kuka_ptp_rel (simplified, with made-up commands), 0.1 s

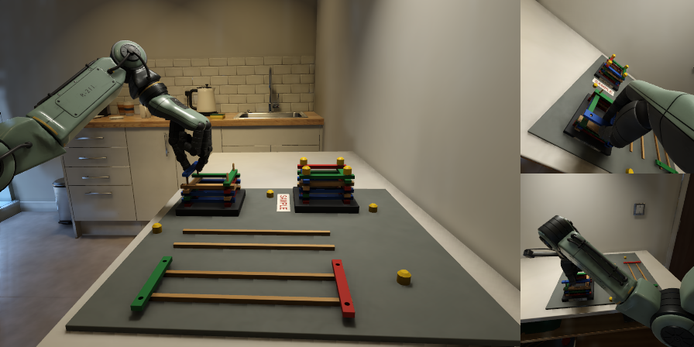R joints -55 17 108 -34 -104 49, 463 374 108, 0 -1 -100, 99 -14 0, 1, tips 20 42 148, 22 70 149, 8 54 76, -13 51 67. Torso joints 690. Base. Camera 605 -366 284, 2 96 -26, 100 -3 -2

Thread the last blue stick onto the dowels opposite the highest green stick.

PTP_REL {A1 0.05, A2 -0.28, A3 -0.37, A4 0.10, A5 0.56, A6 0.33}
GRIP(0.0)
